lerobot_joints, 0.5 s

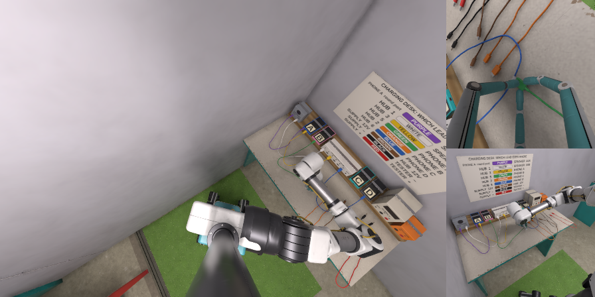R joints 11 64 -41 121 43 -110 -20, 326 -494 37, -22 -46 -86, 37 77 -51, 12, tips 0 -9 198, 13 5 199, -13 6 199. Torso joints 487. Base. Camera 29 3 1141, 35 9 -93, 24 -97 -1
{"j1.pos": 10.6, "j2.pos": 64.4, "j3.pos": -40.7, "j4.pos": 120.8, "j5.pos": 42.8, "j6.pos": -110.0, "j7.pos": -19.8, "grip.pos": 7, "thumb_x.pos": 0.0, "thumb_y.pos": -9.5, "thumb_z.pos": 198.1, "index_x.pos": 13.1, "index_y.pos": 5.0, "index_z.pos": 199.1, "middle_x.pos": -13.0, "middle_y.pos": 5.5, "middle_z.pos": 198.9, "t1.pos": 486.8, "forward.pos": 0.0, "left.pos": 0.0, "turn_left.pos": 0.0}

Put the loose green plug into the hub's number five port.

{"j1.pos": 15.1, "j2.pos": 72.7, "j3.pos": -42.1, "j4.pos": 128.6, "j5.pos": 47.2, "j6.pos": -108.5, "j7.pos": -26.7, "grip.pos": 0, "thumb_x.pos": 0.0, "thumb_y.pos": -10.0, "thumb_z.pos": 198.0, "index_x.pos": 8.8, "index_y.pos": 4.8, "index_z.pos": 198.1, "middle_x.pos": -8.7, "middle_y.pos": 5.3, "middle_z.pos": 197.9, "t1.pos": 487.0, "forward.pos": 0.0, "left.pos": 0.1, "turn_left.pos": 0.0}
